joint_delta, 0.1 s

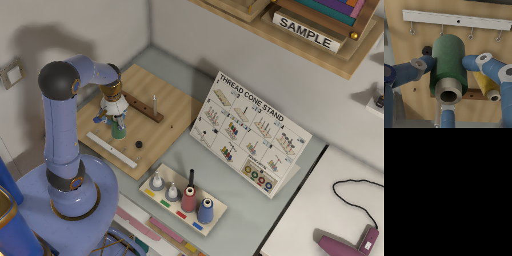R joints 9 6 26 134 -4 40 -45, 361 87 181, 2 1 -100, 42 91 2, 39, tips 0 -26 146, 24 14 146, -25 14 146. Torso joints 581. Base. Camera -275 -647 1439, 50 32 -80, 59 -81 4

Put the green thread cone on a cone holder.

R558453461526524522405485t500509497i488493495m511494496 B500500500
